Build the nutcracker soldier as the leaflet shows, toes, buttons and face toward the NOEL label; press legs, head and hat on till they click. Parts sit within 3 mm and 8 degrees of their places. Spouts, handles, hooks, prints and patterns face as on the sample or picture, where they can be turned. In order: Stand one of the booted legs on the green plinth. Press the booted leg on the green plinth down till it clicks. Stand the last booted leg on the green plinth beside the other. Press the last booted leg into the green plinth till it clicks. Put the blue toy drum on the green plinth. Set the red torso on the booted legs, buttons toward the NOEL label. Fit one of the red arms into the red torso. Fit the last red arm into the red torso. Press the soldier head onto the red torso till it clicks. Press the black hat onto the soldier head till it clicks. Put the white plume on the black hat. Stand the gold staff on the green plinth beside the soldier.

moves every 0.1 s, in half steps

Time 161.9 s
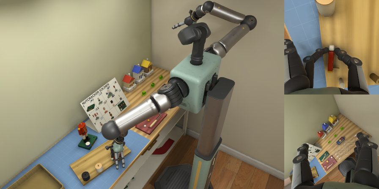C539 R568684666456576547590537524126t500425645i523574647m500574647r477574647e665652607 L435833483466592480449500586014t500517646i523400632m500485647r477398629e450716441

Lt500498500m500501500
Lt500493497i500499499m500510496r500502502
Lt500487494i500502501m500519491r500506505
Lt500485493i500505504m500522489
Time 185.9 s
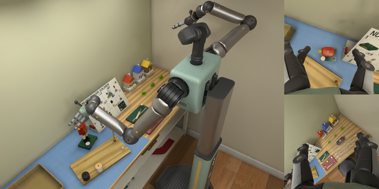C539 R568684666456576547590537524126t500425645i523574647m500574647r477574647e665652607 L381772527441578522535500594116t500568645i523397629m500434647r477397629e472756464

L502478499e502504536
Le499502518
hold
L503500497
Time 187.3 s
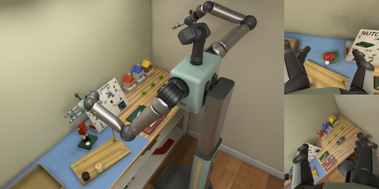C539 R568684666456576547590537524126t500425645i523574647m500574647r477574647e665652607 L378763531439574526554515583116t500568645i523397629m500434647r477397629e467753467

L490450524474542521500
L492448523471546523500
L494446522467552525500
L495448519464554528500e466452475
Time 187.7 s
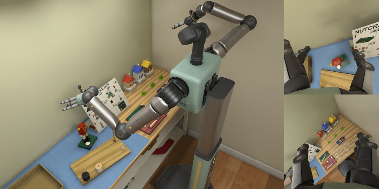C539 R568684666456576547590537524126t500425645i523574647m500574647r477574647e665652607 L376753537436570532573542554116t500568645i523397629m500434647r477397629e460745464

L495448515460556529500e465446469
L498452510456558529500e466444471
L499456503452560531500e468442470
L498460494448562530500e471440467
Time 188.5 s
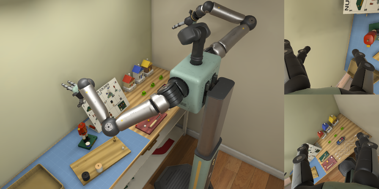C539 R568684666456576547590537524126t500425645i523574647m500574647r477574647e665652607 L375737535438569537544569443116t500568645i523397629m500434647r477397629e448719449

L500488442442560522500e495434452
L501494430442558517500e501436450
L504498420443558515500e506440452
L505502413446556511500e512448452
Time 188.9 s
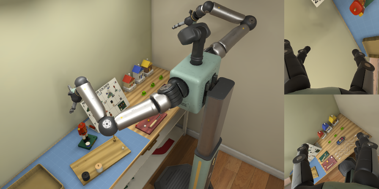C539 R568684666456576547590537524126t500425645i523574647m500574647r477574647e665652607 L375736521443576531501539408116t500568645i523397629m500434647r477397629e449705438

L508506406449554508500e518450449
L511508402452552505500e521452450
L517510400457550501500e524460453
L522512398462548496500e527464454
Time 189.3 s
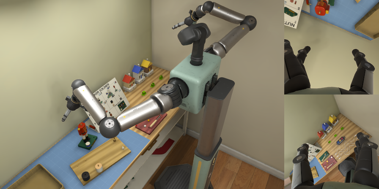C539 R568684666456576547590537524126t500425645i523574647m500574647r477574647e665652607 L377738500450584523463504407116t500568645i523397629m500434647r477397629e454695426

L526516401465546495500e530468453
L531518403471544493500e532478457
L536518409475542491500e533484458
L538518413479540491500e536486461
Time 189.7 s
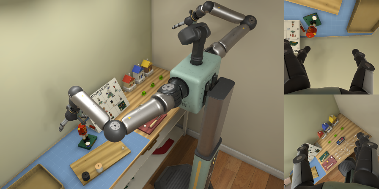C539 R568684666456576547590537524126t500425645i523574647m500574647r477574647e665652607 L383743479462591518434487426116t500568645i523397629m500434647r477397629e461689415

L539520421485538491500
L542520429489534489500
L541520437492530490500
L539518447494528492500e529498475
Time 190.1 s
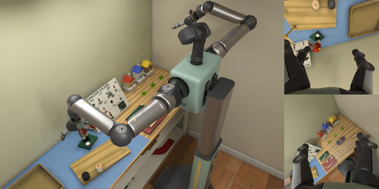C539 R568684666456576547590537524126t500425645i523574647m500574647r477574647e665652608 L392748463473595518416486447116t500568645i523397629m500434647r477397629e469687408

Re498502501 L538516456497526493500e526506479
L534514462500522494500
L530512468500518496500
L528512473500514496500
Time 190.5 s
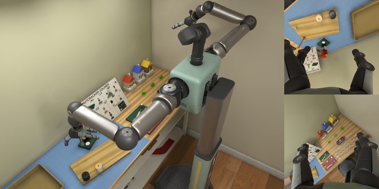C539 R568684666456576547590537524126t500425645i523574647m500574647r477574647e665652608 L399751454481596520408490462116t500568645i523397629m500434647r477397629e475687403

L521508483501512497500
L515504489501508497500
L508500494
L504498498
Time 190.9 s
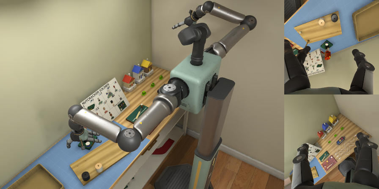C539 R568684666456576547590537524126t500425645i523574647m500574647r477574647e665652608 L402753452484596522406492468116t500568645i523397629m500434647r477397629e477687402

hold
hold
hold
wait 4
L504498500 B500501499
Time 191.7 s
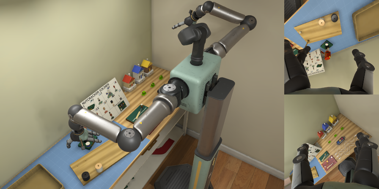C539 R568684666456576547590537524126t500425645i523574647m500574647r477574647e665652608 L402753452484596522406492468116t500568645i523397629m500434647r477397629e477687402

B498505492
B495513481
B493521470
L501500491 B491529459
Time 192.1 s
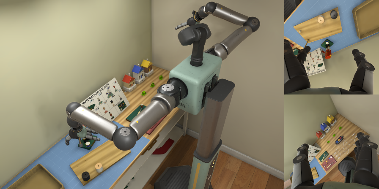C539 R575684663458576549591537519126t500425645i523574647m500574647r477574647e669652598 L398752457485596522404491473116t500568645i523397629m500434647r477397629e470687402

L498502490500500500500 B488536450
B486542441
B486547433
B486551428
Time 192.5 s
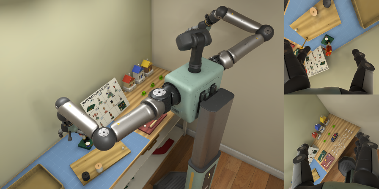C539 R594683642468576556593537504126t500425645i523574647m500574647r477574647e676652564 L385753470489596525401491489116t500568645i523397629m500434647r477397629e447687404

B484554423
L497500499 B484555422
B484555422
B484555423
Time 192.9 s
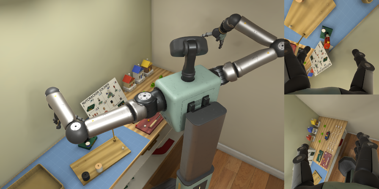C539 R614684612481576562591537482126t500425645i523574647m500574647r477574647e675652516 L371753493495596527401491513116t500568645i523397629m500434647r477397629e416687415

B485552426
B486548432
B487544438
B488537446
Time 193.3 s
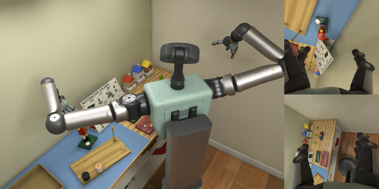C539 R625683581495576565585537463126t500425645i523574647m500574647r477574647e666652475 L362753516501596527406492533116t500568645i523397629m500434647r477397629e391687430

B490530456
B492523466
B495516477
B498507489
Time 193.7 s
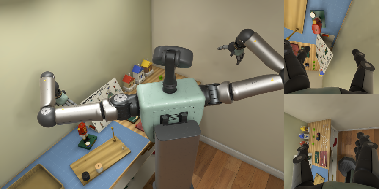C539 R629683565502576565581537455126t500425645i523574647m500574647r477574647e658652455 L361753527504596527410492542116t500568645i523397629m500434647r477397629e379687440

hold
hold
hold
hold
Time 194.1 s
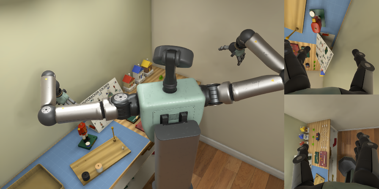C539 R630684565502576565581537454126t500425645i523574647m500574647r477574647e658652454 L361753529504596527410491543116t500568645i523397629m500434647r477397629e379687441

L498500494
hold
hold
hold
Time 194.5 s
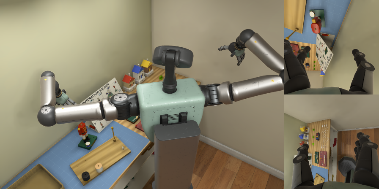C539 R629683564502576565581537454126t500425645i523574647m500574647r477574647e658652454 L361753529504596527410491543116t500568645i523397629m500434647r477397629e379687440

hold
hold
R503504497 L503504497
R502518495e500518500 L501516497e500518500
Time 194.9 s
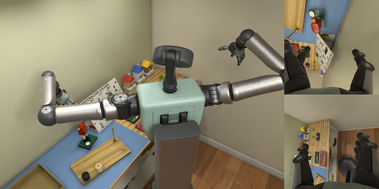C539 R630684564502576565581537454126t500425645i523574647m500574647r477574647e658652454 L361753529504596527410491543116t500568645i523397629m500434647r477397629e379687440

R500534496e500534500 L501532497e500534500
R501548497e501546502 L501546497e500542500
R502548499e501546502 L501548497e500542500
R501548497e500546500 L501546497e500544500
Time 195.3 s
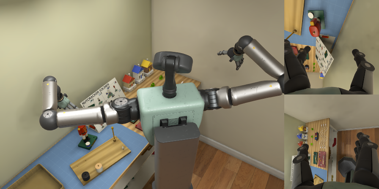C539 R630693564502576565581537454126t500425645i523574647m500574647r477574647e658661454 L361763529504596527410492543116t500568645i523397629m500434647r477397629e379695440

R503546497e500544500 L501542497e500546500
R503542497e500542500 L501540497e500544500
R503538497e500540500 L501536497e500542500
R501530497e498536501 L503532497e501540502
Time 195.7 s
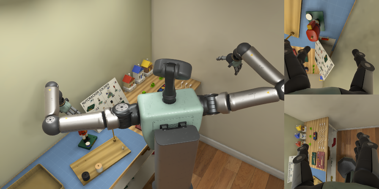C539 R630703564502576565581537454126t500425645i523574647m500574647r477574647e658670454 L361772529504596527410491543116t500568645i523397629m500434647r477397629e379705440

R501516497e496522502 L502516499e499530503
hold
hold
hold
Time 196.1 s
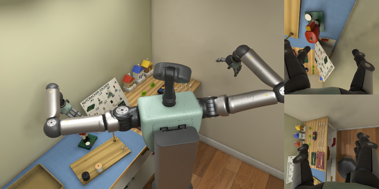C539 R630705564502576565581537454126t500425645i523574647m500574647r477574647e658673454 L361774529504596527410491543116t500568645i523397629m500434647r477397629e379709440

hold
hold
Lt500501500i500502502r500502502
Lt500503501i500510508m500497501r500510508
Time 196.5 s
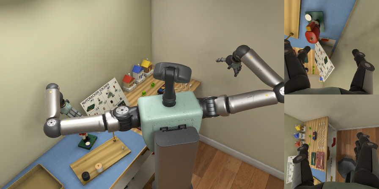C539 R630705564502576565581537454126t500425645i523574647m500574647r477574647e658673454 L361774529504596527410491543117t500568645i523398630m500434647r477398630e379709441

Lt500505500i500520513m500494500r500519513
Lt500506500i500521513m500494500r500520513
Lt500505500i500519510m500496500r500519510
Lm500498500
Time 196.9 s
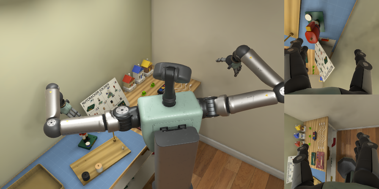C539 R630705564502576565581537454126t500425645i523574647m500574647r477574647e658673454 L361774529504596527410491543126t500575645i523419644m500427647r477419644e379709440

hold
Lr500503501
Lt500499500i500502500m500501500r500502500
Lt500495500i500505500m500504500r500505500
Lt500492500i500508500m500507500r500508500
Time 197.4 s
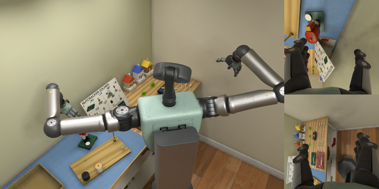C539 R630705564502576565581537454126t500425645i523574647m500574647r477574647e658673454 L361774529504596527410491543126t500573645i523429647m500429647r477429647e379709440

Lt500490500i500510500m500509500r500509500
Lt500490500i500510500m500510500r500510500
Lt500492500i500510500m500511500r500510500
Lt500493500i500510500m500511500r500511500
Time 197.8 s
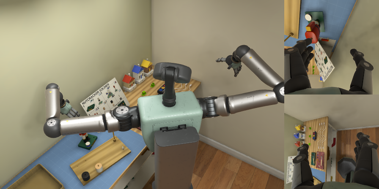C539 R630705564502576565581537454126t500425645i523574647m500574647r477574647e658673454 L361774529504596527410491543102t500562646i523442647m500442647r477442647e379709440

Lt500494500i500511500m500511500r500511500
Lt500494499i500511500m500511500r500511500
Lt500493499i500512500m500511500r500511500
Lt500492499i500512500m500511500r500511500
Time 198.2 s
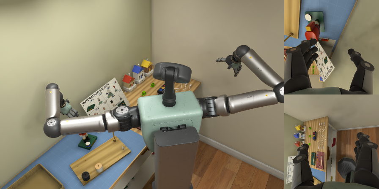C539 R630705564502576565581537454126t500425645i523574647m500574647r477574647e658673454 L361774529504596527410491543084t500556645i523454647m500454647r477453647e379709440

Lt500491500i500512500m500511500r500512500
Lt500490500i500511500m500511500r500512500
Lt500490500i500511500m500512500r500512500
Lt500490500i500512500m500512500r500512500
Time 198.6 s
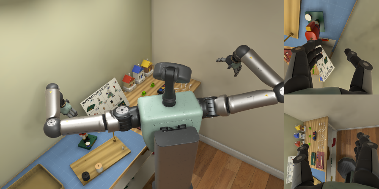C539 R630705564502576565581537454126t500425645i523574647m500574647r477574647e658673454 L361774529504596527410491543058t500544645i523469647m500468647r477469647e379709440

Lt500490500i500512500m500512500r500512500
Lt500490500i500505500m500506500r500506500
Lt500489500i500505500m500505500r500505500
Lt500488500
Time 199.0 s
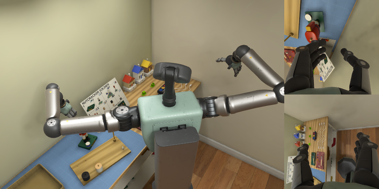C539 R630705564502576565581537454126t500425645i523574647m500574647r477574647e658673454 L361774529504596527410491543038t500533645i523477647m500477647r477478647e379709440

Lt500488500
Lt500497499i500503499m500503499r500502499
Lt500499500i500501500m500501500r500500499
Lt500497500i500499500
L504506505501498497500t500496499i500501500m500501500r500501500
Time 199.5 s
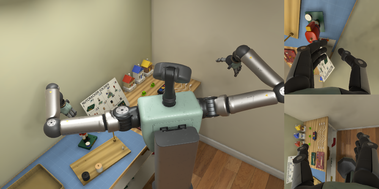C539 R630705564502576565581537454126t500425645i523574647m500574647r477574647e658673454 L361774529504596527410491543029t500527645i523480647m500479647r477480646e379709440

L507516517500498494500t500491498i500504499m500504499r500504500
L510532530499496487500t500498500i500499500m500499500r500500501
L512544545499492483500
L513552551500492480500m500498500
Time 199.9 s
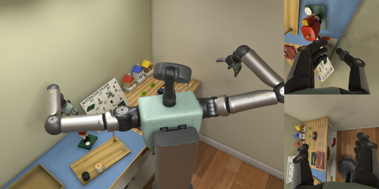C539 R630705564502576565581537454126t500425645i523574647m500574647r477574647e658673454 L363781536511596526408500540024t500522644i523480646m500480647r477481647e378710448

L514556550500492478500i500499500
L516558543500492480500r500499500
L515558535501492482500
L512558523502494484500
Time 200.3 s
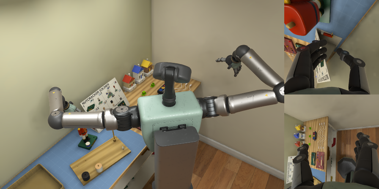C539 R630705564502576565581537454126t500425645i523574647m500574647r477574647e658673454 L366792545523594527407513535025t500523645i523479646m500479646r477480647e378713459

L509558516501494487500
L508556510502496488500
L509556507502496488500
L507556506501496491500
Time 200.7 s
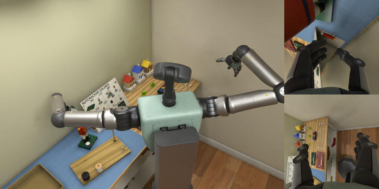C539 R630705564502576565581537454126t500425645i523574647m500574647r477574647e658673454 L368807549533590528408523532025t500523645i523479646m500479646r477479647e378717465

L507558506501496491500
L509556505502496488500
L509556505502496488500
L509556505501496491500
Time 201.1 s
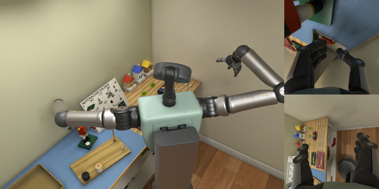C539 R630705564502576565581537454126t500425645i523574647m500574647r477574647e658673454 L370820551539587530410531529025t500523645i523479646m500479646r477479647e380723471

L509556505501496491500
L506546504501496491500
L505534502500496494500
L504518500501498497500
